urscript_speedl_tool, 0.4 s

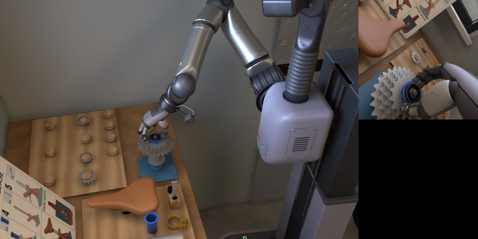R -80 896 951, 2 100 4, -98 2 -22, 38, tips 12 13 105, 20 64 105, 5 64 105, -8 35 52. Base. Camera 1044, 0 65 76, 100 1 0

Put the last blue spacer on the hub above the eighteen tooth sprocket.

speedl(in_tool([0.000, 0.000, 0.000, 0.00, 0.00, 0.00]), a=5)
rq_move(110)
set_thumb([0.000, -0.008, 0.000])
set_index([0.000, 0.013, 0.000])
set_middle([0.000, 0.011, 0.000])
set_ring([0.000, 0.000, 0.000])
set_base([0.000, 0.000, 0.000])
